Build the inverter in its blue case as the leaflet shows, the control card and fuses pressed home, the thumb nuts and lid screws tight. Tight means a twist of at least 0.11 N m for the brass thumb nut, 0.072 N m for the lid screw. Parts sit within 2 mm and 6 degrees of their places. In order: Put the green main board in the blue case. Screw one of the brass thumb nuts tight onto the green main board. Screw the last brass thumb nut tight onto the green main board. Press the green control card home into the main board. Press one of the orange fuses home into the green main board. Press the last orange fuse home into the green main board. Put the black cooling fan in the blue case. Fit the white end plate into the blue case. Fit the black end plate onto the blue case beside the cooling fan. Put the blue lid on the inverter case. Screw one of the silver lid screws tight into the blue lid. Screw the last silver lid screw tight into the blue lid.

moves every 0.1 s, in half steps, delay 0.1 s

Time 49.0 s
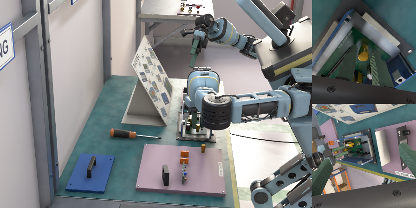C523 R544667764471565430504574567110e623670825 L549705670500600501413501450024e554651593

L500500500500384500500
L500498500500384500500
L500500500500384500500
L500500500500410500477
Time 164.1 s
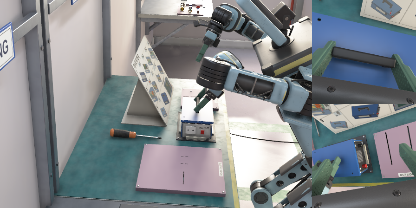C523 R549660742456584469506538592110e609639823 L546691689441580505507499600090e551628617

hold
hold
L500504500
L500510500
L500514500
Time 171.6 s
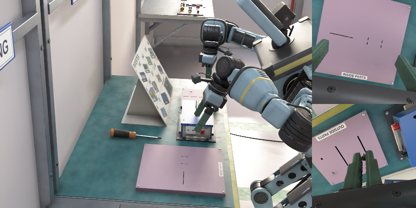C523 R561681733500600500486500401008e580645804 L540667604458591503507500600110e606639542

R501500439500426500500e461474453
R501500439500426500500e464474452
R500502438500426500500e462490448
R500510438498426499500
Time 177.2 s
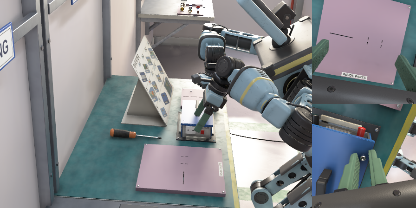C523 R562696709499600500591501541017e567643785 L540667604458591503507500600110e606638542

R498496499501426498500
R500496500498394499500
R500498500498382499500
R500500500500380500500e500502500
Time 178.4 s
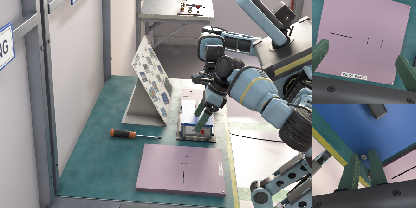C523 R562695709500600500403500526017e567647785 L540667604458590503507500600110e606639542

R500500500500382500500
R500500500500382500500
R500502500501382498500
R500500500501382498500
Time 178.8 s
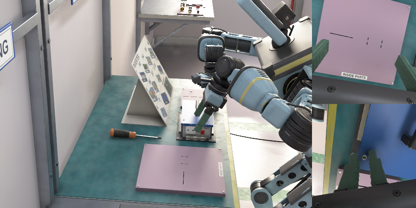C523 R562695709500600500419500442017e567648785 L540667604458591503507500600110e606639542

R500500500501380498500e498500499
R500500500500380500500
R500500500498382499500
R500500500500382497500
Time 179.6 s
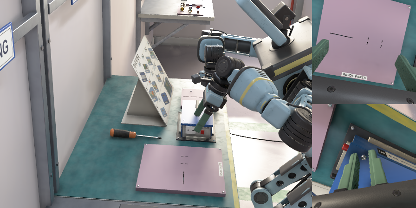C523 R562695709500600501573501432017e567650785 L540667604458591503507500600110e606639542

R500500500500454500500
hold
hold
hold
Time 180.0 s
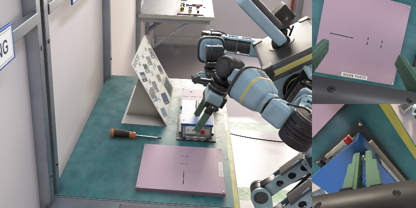C523 R562695709499600500586501448007e567651785 L540667604458590503507500600110e606639542

hold
R500500500500550500500e500492500
R500500500500598500500
R500500500502616501500
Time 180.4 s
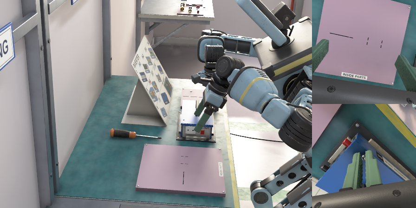C523 R562695709500600500562500421007e567650785 L540667604458591503507500600110e606639542

R500500500502618501500
R500500500499618502500e502492501
R500500500499618502500
R500500500499618502500
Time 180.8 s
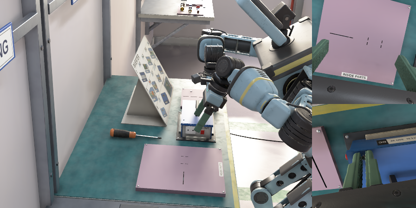C523 R562695709500600500479500402007e567649785 L540667604458590503507500600110e606639542

R500500500500618500500
R500500500500618500500e500494500
R502500501502620501500
R502500501500620503500
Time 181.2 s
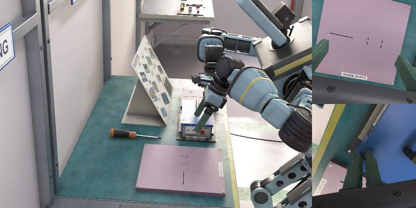C523 R562695709500600500411500455007e567648785 L540667604458591503507500600110e606639542

R502500501499618502500e503492503
R502500501500618500500
R502500501500618500500
R502500501500618500500e500492497
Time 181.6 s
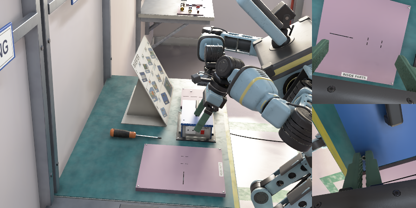C523 R562695709500600500408500540007e567647785 L540667604458591503507500600110e606639542

R502500501500618500500
R502500501500618500500
R502500501500618500500
R502500501500620500500e502488501
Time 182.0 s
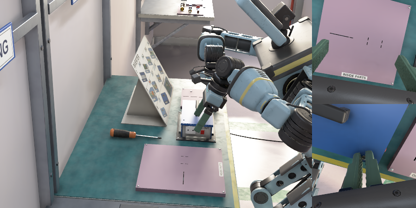C523 R561695709499600499472500596007e567646785 L540667604458591503507500600110e606639542

R502500501502620501500
R502500501502618501500
R502500501500618500500
R502500501500618500500
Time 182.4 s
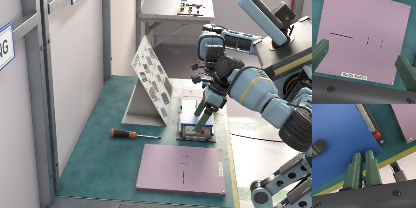C523 R561695709499600500557500582007e567644785 L540667604458591503507500600110e606639542

R503500500500610500500e500490500
R503500500500570500500
R501500498500526500500
hold
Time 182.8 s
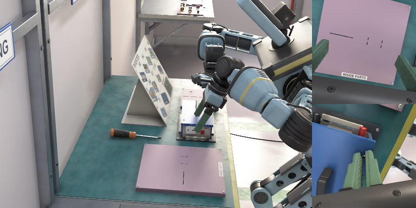C523 R562695709499600500591500541007e567643785 L540667604458591503507500600110e606639542

hold
R500500500500498500510
hold
hold
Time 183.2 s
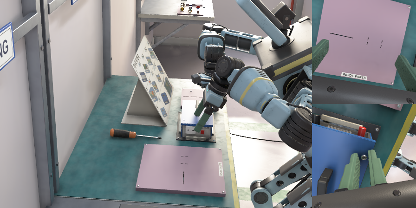C523 R562695709499600501591500542017e567643785 L540667604458590503507500600110e606639542

hold
R500500500500492500500
R500500500500452500500
R500500500500408500500
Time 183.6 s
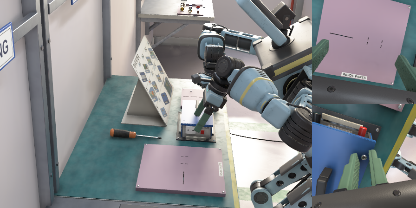C523 R562695709499600500584500555017e567643785 L540667604458590503507500600110e606639542

R500500500500386500500
R500500500500382500500e500504497
R500500500501380498500
R500500500501382498500
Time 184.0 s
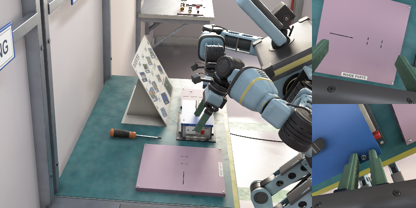C523 R562695709499600500512500599017e567645785 L540667604458591503507500600110e606639542

R501500498500382497500e500504500
R500500500498382499500
R500500500500380500500
R500502500500382500500
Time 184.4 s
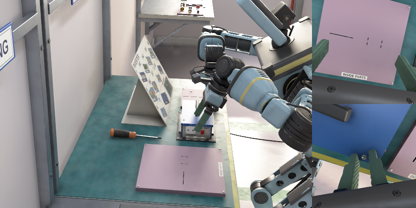C523 R562696709500600500431500572017e567646785 L540667604458591503507500600110e606639542

R500500500501382498500e498504499
R500500500501382498500
R500500500500380500500
R500500500498382499500e502502501
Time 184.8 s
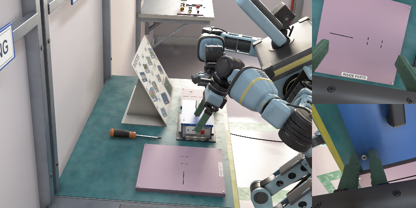C523 R562696709500600500400500493017e567648785 L540667604458591503507500600110e606639542

R502500501500382497500
R500500500501382498500
R500500500500380500500
R500500500500380500500e500500500
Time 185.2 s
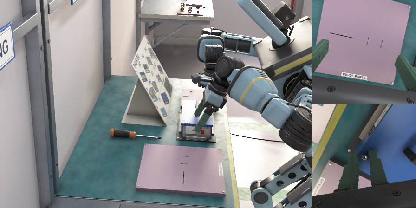C523 R562695709500600500442500418017e567649785 L540667604458591503507500600110e606639542

R500500500501382498500
R500500500501382498500
R500500500498382499500
R500500500500382500500
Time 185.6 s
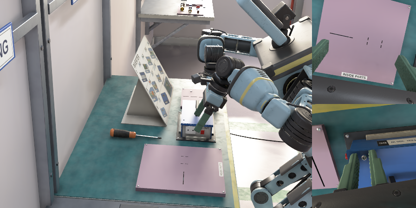C523 R562696709500600500527500404017e567650785 L540667604458591503507500600110e606639542

R500500500501382498500e498498499
R500500500501388498483
R500500500500430500500
R500500500
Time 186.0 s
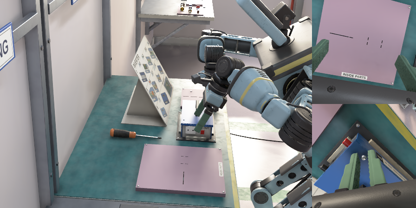C523 R562696709499600501585501447008e567650785 L540667604458591503507500600110e606639542

R500500500500496500500
hold
hold
R500500500500550500500
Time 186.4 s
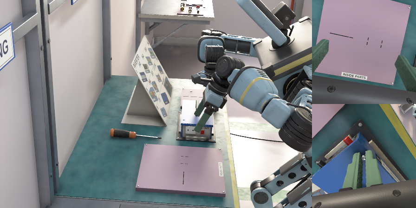C523 R562696709499600501586501448008e567650785 L540667604458590503507500600110e606639542

R500500500500600500500
R500500500499618502500e502494501
R500500500499618502500
R500500500500618500500
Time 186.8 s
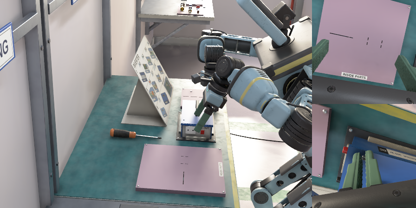C523 R562696709500600500522500403008e567649785 L540667604458590503507500600110e606638542

R500500500500618500500e500494503
R500500500502618501500
R500500500502618501500
R500500500499618502500
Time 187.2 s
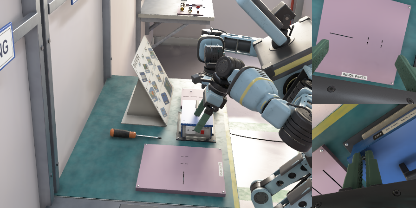C523 R562696709500600501439501421008e567649785 L540667604458591503507500600110e606639542

R500500500499618502500e502492504
R502500501499618502500
R502500501502618501500
R502500501500618500500
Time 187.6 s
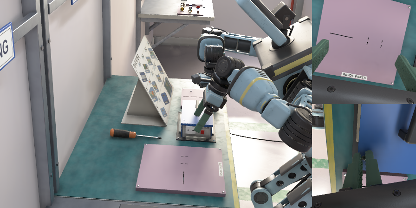C523 R562696709500600500400500497008e567648785 L540667604458591503507500600110e606639542

R502500501500620500500e502490504
R502500501500620500500
R502500501500618500500
R502500501500618500500
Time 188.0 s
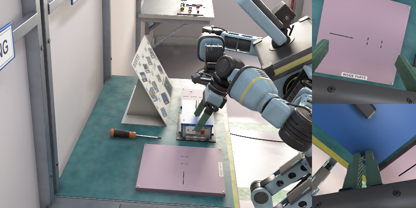C523 R561696709499600499434500575008e567646786 L540667604458591503507500600110e606639542

R502500501500618500500e500492497
R502500501500618500500
R502500501500618500500
R503500500500620500500e500490497
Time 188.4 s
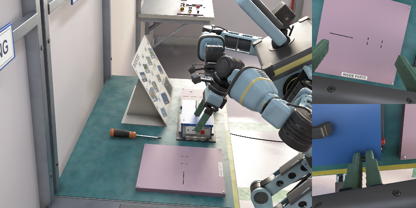C523 R561696709499600500517501599008e567645786 L540667604458591503507500600110e606639542

R503500500500618500500
R503500500500618500500
R503500500500610500500
R503500500500570500500
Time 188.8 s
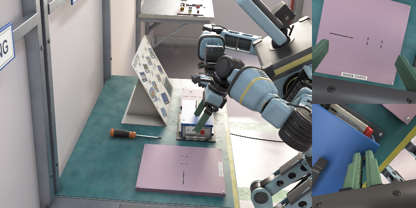C523 R561696709499600500586501551008e567644785 L540667604458591503507500600110e606639542

R501500498500526500500
hold
hold
R501500498500498500510
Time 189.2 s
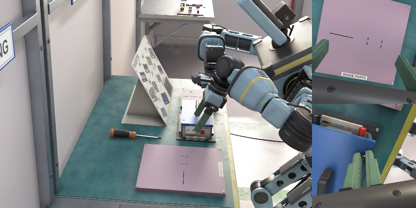C523 R562696709499600501591501541008e567644785 L540667604458591503507500600110e606639542

hold
hold
R500500500
R500500500500492500500
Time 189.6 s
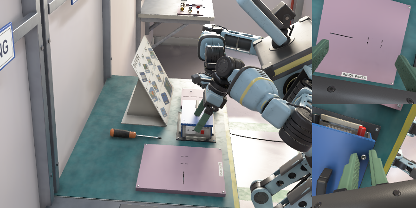C523 R562696709499600501591501542018e567644785 L540667604458591503507500600110e606639542

R500500500500452500500e500500500
R500500500500406500500
R500500500500386497500
R500500500501382498500e500502500
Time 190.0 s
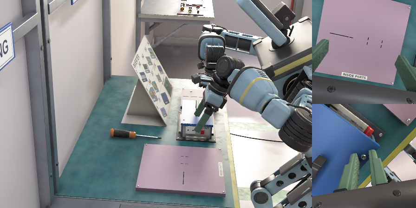C523 R562696709499600500554500584018e567645785 L540667604458590503507500600110e606639542

R499500502500382500500
R500500500500382500500
R500500500501382498500
R500500500501380498500e500502503
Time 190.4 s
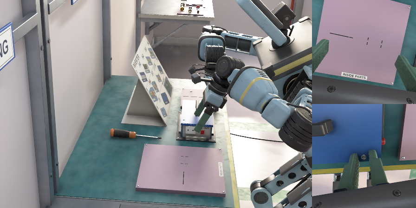C523 R562696709499600500469500595018e567646785 L540667604458590503507500600110e606639542

R500500500500380497500
R500500500500382500500
R500500500500382500500
R500500500500382500500e500502500
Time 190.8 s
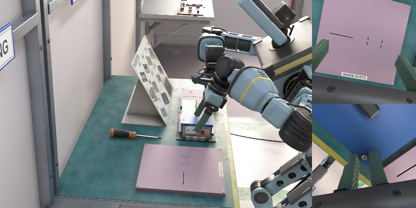C523 R562696709499600500407500536018e567647785 L540667604458591503507500600110e606639542

R500500500501382498500
R500500500501382498500
R500500500500382497500
R500500500500380497500e500502503
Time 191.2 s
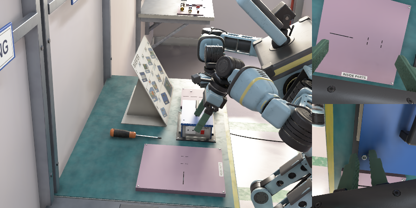C523 R562696709500600500413500451018e567649785 L540667604458591503507500600110e606639542

R500500500500380500500
R500500500500382500500
R500500500501382498500
R500500500501382498500e498500499
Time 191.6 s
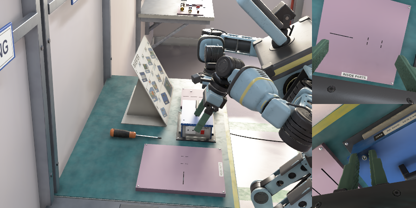C523 R562696709500600501483501401018e567649785 L540667604458591503507500600110e606639542

R500500500500382500500
R500500500500380500500
R500500500501382498500
R500500500501390498482e500500503
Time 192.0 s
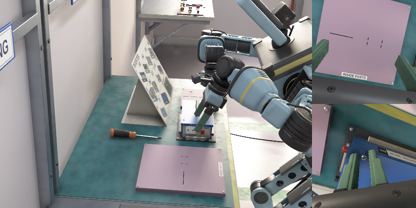C523 R562696709499600501565501424018e566650784 L540667604458590503507500600110e606639542

R500500500500430500500
R500500500500474500500
hold
hold
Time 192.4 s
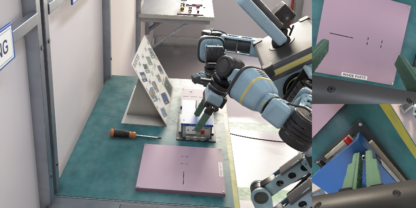C523 R562696709499600501586501448008e567650785 L540667604458591503507500600110e606639542

hold
R500502500500550500500
R500502500500598500500
R500502500500618500500
R500502500499618502500e502494504
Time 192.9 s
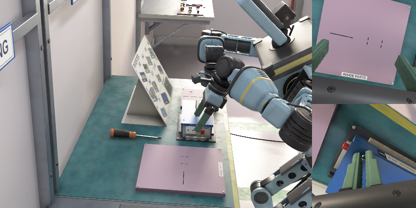C523 R562696709500600501544501410008e567650784 L540667604458591503507500600110e606639542

R500502500499618502500
R500502500499618502500
R500502500500620500500e500494500
R500502500500620500500
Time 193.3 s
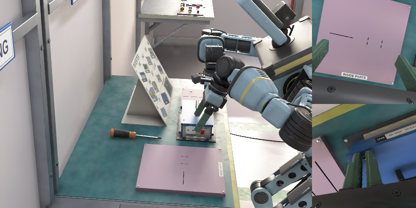C523 R562696709500600500458500409008e567649785 L540667604458591503507500600110e606639542

R500502500500618500500
R500502500499618502500
R502502501500618503500e502494504
R502502501500618500500
